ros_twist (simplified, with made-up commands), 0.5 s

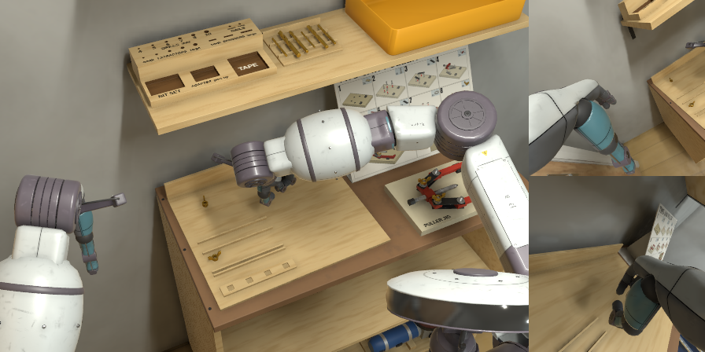R 784 37 80, 1 -1 -100, 51 -86 2, 5, tips 24 40 134, 27 77 135, 9 54 92. L 643 495 317, 0 0 -100, -100 0 0, 119, tips 22 14 152, 30 -130 154, 6 -130 154. Base. Camera -136 444 1195, 64 -26 -72, -40 -92 -2

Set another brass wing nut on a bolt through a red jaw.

right_twist: {linear: {x: 0.104, y: 0.208, z: 0.000}, angular: {x: 0.02, y: 0.03, z: -0.35}}
right_gripper: {position: 0.005}
right_thumb: {thumb_x: 0.000, thumb_y: 0.000, thumb_z: 0.000}
right_index: {index_x: 0.000, index_y: 0.000, index_z: 0.000}
right_middle: {middle_x: 0.000, middle_y: 0.000, middle_z: 0.000}
left_twist: {linear: {x: 0.000, y: 0.000, z: 0.000}, angular: {x: 0.00, y: 0.00, z: 0.00}}
left_gripper: {position: 0.119}
left_thumb: {thumb_x: 0.000, thumb_y: 0.000, thumb_z: 0.000}
left_index: {index_x: 0.000, index_y: 0.000, index_z: 0.000}
left_middle: {middle_x: 0.000, middle_y: 0.000, middle_z: 0.000}
cmd_vel: {linear: {x: 0.000, y: 0.000}, angular: {z: 0.000}}
